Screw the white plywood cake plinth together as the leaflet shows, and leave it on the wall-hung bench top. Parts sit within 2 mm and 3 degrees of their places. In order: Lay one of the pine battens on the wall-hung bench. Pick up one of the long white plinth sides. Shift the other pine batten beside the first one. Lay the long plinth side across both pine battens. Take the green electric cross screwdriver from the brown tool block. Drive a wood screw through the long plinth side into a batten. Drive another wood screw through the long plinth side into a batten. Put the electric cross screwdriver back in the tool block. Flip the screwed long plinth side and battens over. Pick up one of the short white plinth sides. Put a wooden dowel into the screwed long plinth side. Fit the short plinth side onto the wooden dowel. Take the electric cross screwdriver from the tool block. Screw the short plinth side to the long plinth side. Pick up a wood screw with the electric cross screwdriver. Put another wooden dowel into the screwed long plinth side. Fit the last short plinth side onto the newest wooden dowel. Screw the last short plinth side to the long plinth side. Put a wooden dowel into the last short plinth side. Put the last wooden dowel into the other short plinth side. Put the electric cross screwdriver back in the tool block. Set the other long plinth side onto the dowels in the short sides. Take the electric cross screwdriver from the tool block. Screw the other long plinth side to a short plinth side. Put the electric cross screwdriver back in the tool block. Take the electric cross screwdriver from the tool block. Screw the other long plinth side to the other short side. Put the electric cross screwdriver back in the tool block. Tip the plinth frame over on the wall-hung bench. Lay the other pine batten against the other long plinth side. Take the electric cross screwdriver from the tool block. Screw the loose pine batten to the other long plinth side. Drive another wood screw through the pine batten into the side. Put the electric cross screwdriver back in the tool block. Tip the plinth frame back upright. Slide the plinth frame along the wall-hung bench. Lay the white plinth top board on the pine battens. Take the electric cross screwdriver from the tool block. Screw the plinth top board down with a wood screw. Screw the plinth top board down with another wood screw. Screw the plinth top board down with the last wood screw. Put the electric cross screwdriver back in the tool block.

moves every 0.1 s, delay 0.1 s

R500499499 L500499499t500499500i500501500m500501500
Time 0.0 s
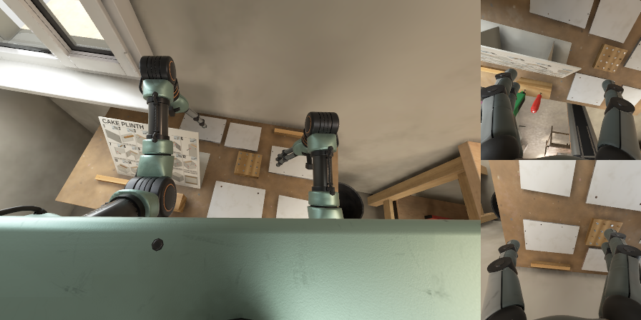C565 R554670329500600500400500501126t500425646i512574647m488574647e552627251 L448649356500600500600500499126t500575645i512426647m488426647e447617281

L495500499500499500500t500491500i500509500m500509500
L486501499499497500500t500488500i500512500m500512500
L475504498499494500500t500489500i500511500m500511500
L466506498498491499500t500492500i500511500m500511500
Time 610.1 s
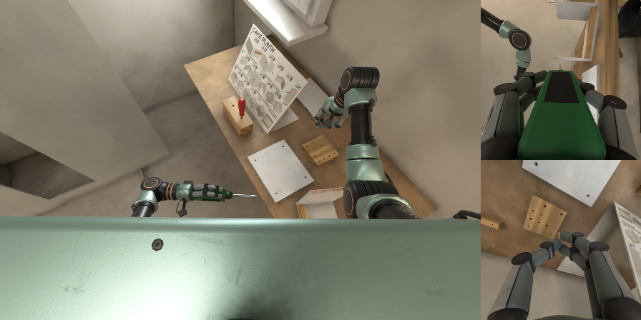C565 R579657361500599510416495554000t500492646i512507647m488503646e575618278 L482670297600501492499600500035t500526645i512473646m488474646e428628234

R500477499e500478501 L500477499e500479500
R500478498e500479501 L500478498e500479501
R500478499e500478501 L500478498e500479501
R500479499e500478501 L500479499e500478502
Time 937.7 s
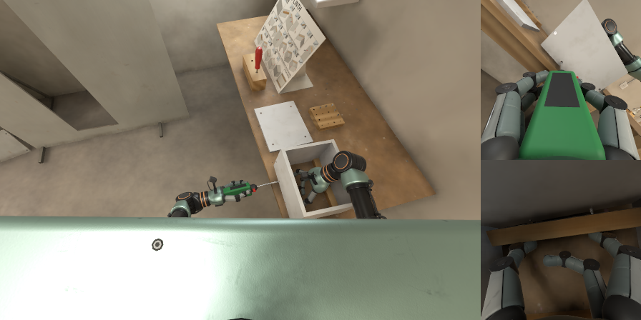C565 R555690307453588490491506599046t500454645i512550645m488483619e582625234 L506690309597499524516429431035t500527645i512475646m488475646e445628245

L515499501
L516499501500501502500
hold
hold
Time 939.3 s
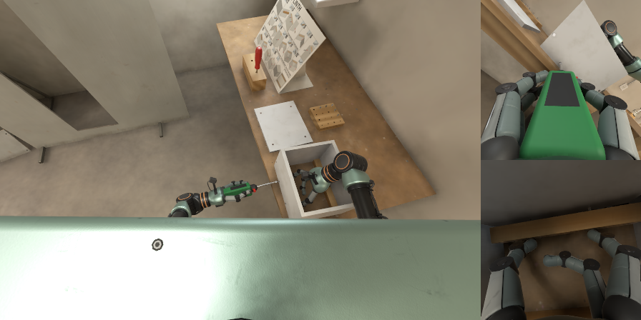C565 R556690307454588490493507600045t500453645i512548646m488483619e582625234 L506690308597498525516429432035t500527645i512474646m488475646e445628246

hold
hold
Ri500497500
hold
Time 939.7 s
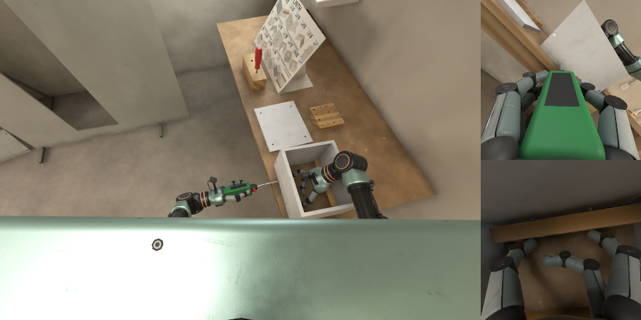C565 R556690307454588490492507599046t500453645i512548646m488483619e582624234 L506690309597499525517429432035t500527645i512474646m488475646e445628245

L503497500
L506497500
L509497501
L511497501
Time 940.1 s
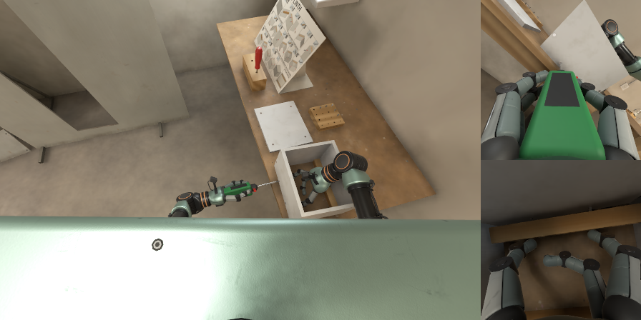C565 R556690307454588490493507599046t500453645i512548646m488483619e582624234 L506690309597499525517429432035t500527645i512474646m488475646e445628245

L512497502
L513497502
Ri500497501 L513496502
L513496501
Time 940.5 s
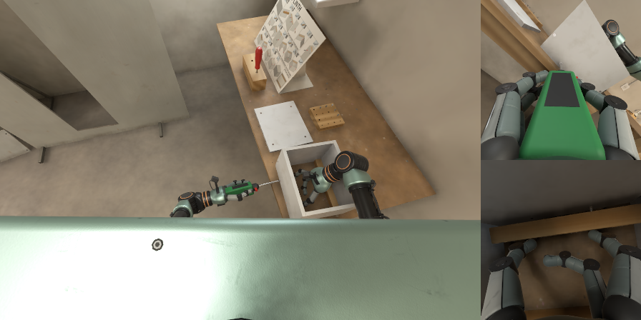C565 R557690307455589491494507600046t500453645i512549645m488483619e583624234 L508690309597499526517429432035t500527645i512474646m488475646e446628246

Ri500497501 L513497501
L514497501
L514497501
L514497501
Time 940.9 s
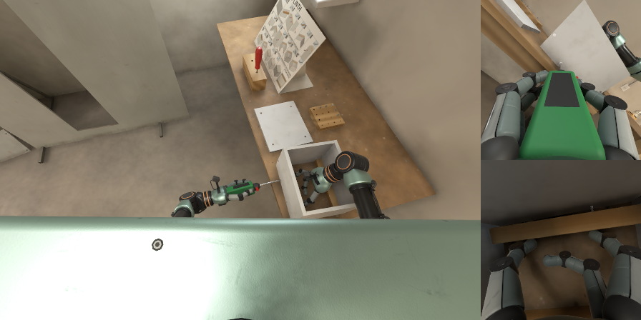C565 R558690307455589491495507600046t500453645i512550645m488483619e583624234 L509690310597498526517429432035t500527645i512474646m488475646e447628247

L514497502
L514497502
L514497501
L515498501
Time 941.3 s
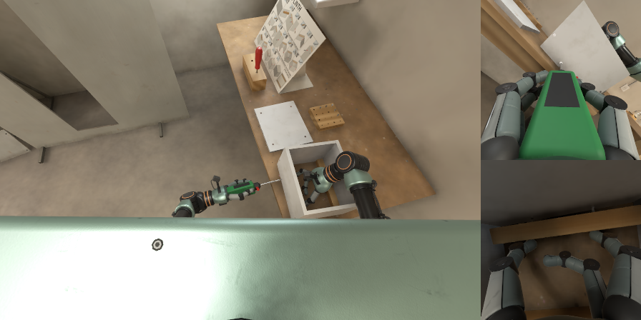C565 R558690307455589491495507600047t500453645i512551645m488483619e584624234 L509690310597498526517429432035t500527645i512475646m488475646e447628247

L516498501
hold
hold
L516497501
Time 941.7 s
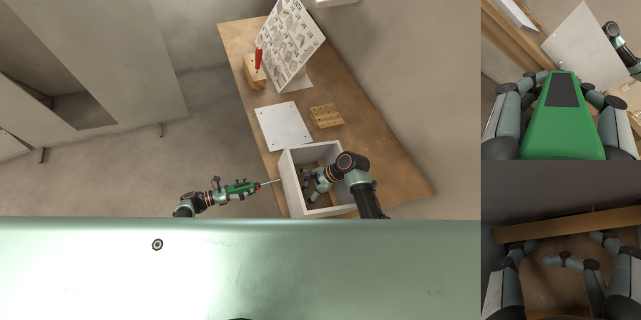C565 R558690307455589492496507600047t500453645i512551645m488483619e584624234 L509690310597497526517429431035t500527645i512475646m488475646e447628248

hold
hold
hold
L516497501
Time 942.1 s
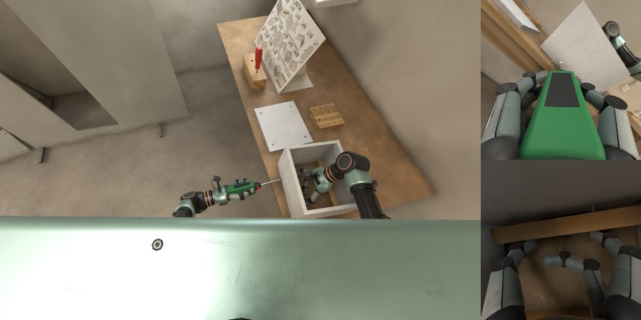C565 R558690307456589492496507600047t500453645i512551645m488483619e584624234 L509690310597498526517429431035t500527645i512475646m488475646e447627247

hold
hold
L516498501
hold
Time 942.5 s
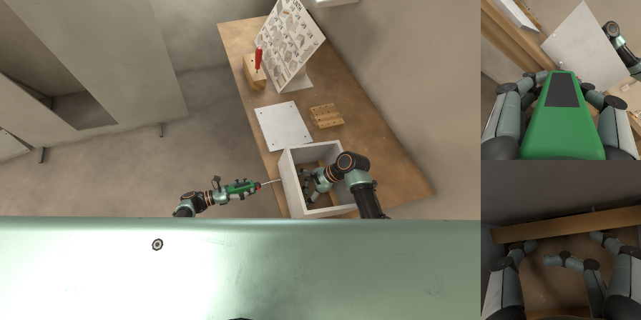C565 R558690307456589492496507600047t500453645i512551645m488483619e584624234 L509690310597498526517429431035t500527645i512475646m488475646e447628247

hold
L516497501
hold
hold
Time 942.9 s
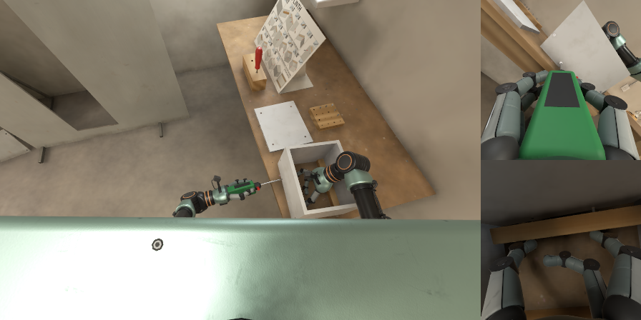C565 R558690307456589492496507600047t500454645i512551645m488483619e584624234 L510690310597498526517429431035t500527645i512475646m488475646e447627248

hold
L517497501
hold
L516497501
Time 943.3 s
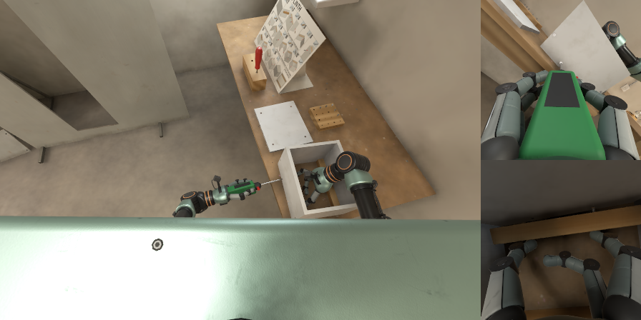C565 R559690307456589492496507600047t500454645i512551645m488483619e584624234 L510690310597498526517429431035t500527645i512474646m488475646e447627248

hold
hold
hold
hold
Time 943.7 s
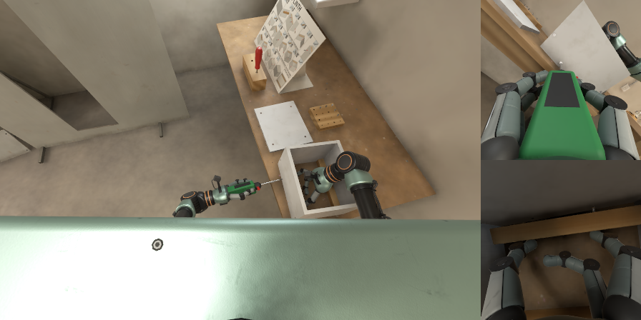C565 R559690307456589492496507600047t500454645i512551645m488483619e584624234 L510690310597498526517429431035t500527645i512474646m488475646e447627248

hold
hold
hold
hold
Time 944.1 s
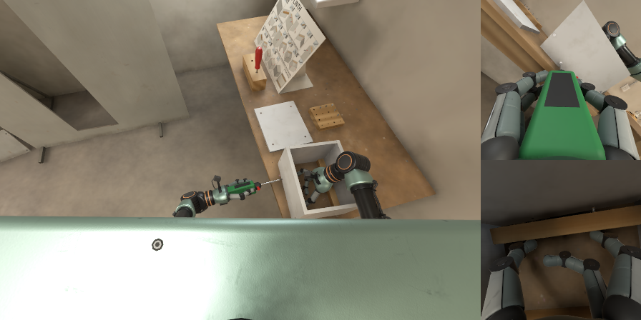C565 R559690307456589492496507600047t500454645i512551645m488483619e584624234 L510690310597498526517429431035t500527645i512474646m488475646e447627248

hold
hold
L516497501
hold
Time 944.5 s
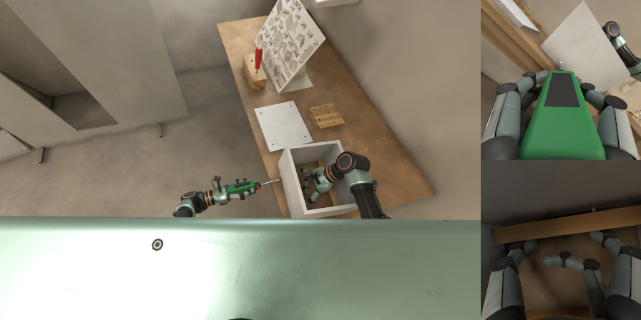C565 R559690307456589492496507600047t500454645i512551645m488483619e584624234 L510690310597498526517429431035t500527645i512474646m488475646e447627248

hold
hold
hold
hold
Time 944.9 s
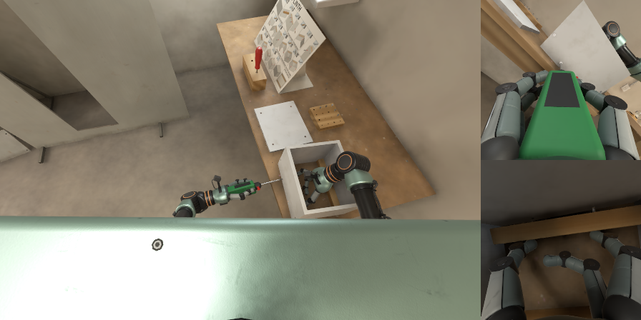C565 R559690307456589492496507600047t500454645i512551645m488483619e584624234 L510690310597498526517429431035t500527645i512474646m488475646e447627248

hold
hold
hold
hold
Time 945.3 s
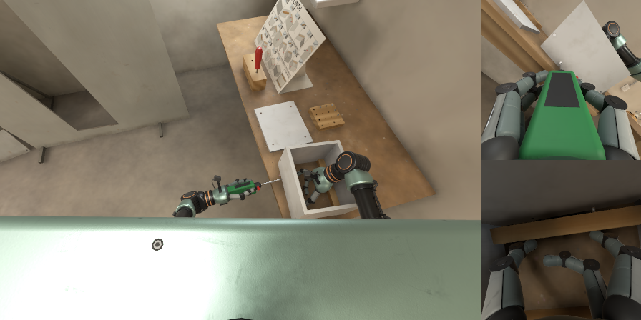C565 R559690307456589492496507600047t500454645i512551645m488483619e584624234 L510690310597498526517429431035t500527645i512474646m488475646e447627248

hold
hold
hold
hold
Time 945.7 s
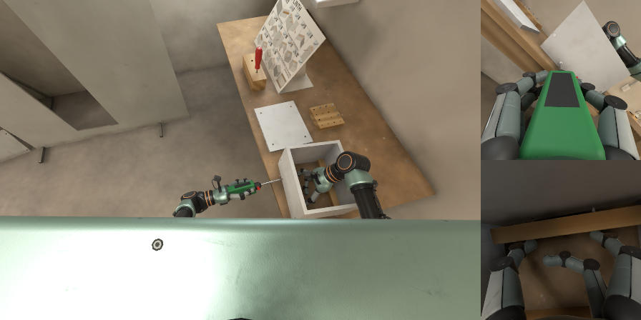C565 R559690307456589492496507600047t500454645i512551645m488483619e584624234 L510690310597498526517429431035t500527645i512474646m488475646e447627248

hold
hold
hold
L516497501
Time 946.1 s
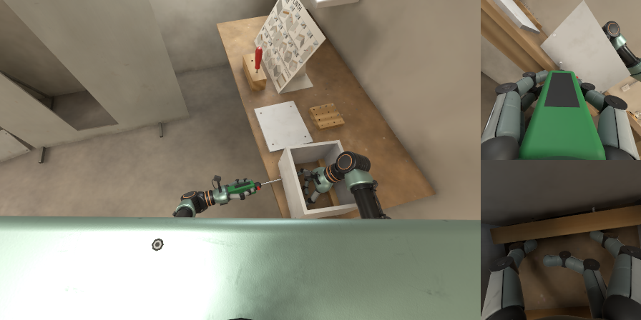C565 R559690307456589492496507600047t500454645i512551645m488483619e584624234 L510690310597498526517429431035t500527645i512474646m488475646e447627248

hold
hold
hold
hold
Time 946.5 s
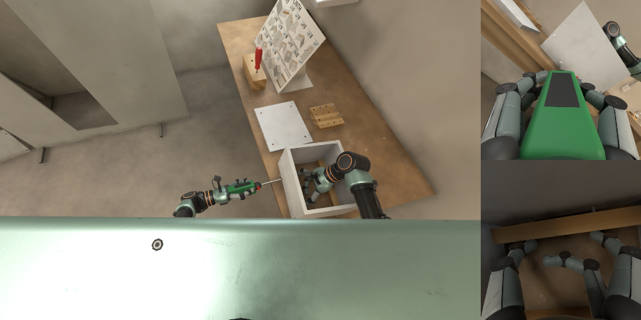C565 R559690307456589492496507600047t500454645i512552645m488483619e584624234 L510690310597498526517429432035t500527645i512474646m488475646e447627248

hold
hold
hold
hold
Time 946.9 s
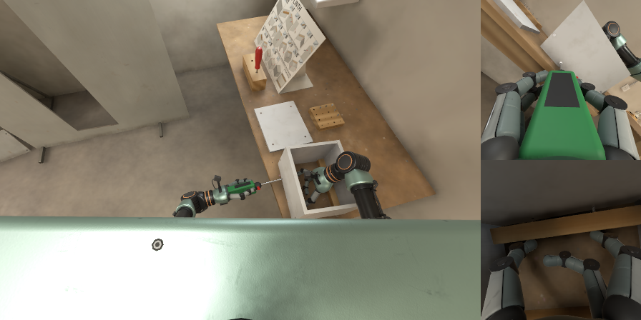C565 R559690307456589492496507600047t500454645i512552645m488483619e584624234 L510690310597498526517429432035t500527645i512474646m488475646e447627248

hold
hold
hold
hold
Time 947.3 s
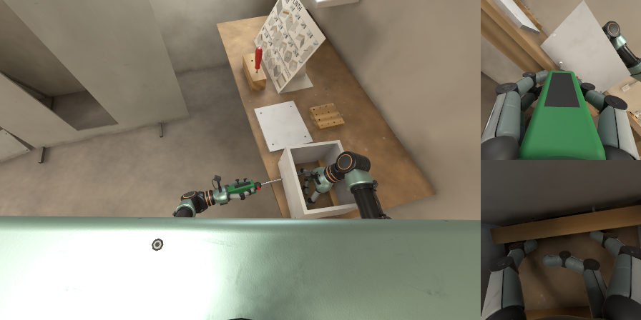C565 R559690307456589492496507600047t500454645i512552645m488483619e584624234 L510690310597498526517429432035t500527645i512474646m488475646e447627248

hold
hold
hold
hold
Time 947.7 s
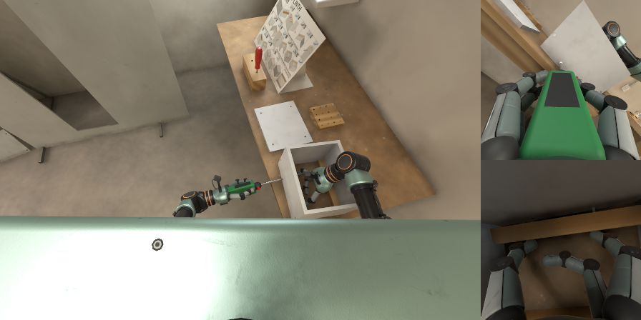C565 R559690307456589492496507600047t500454645i512552645m488483619e584624234 L510690310597498526517429432035t500527645i512474646m488475646e447627248

hold
hold
hold
L516497500
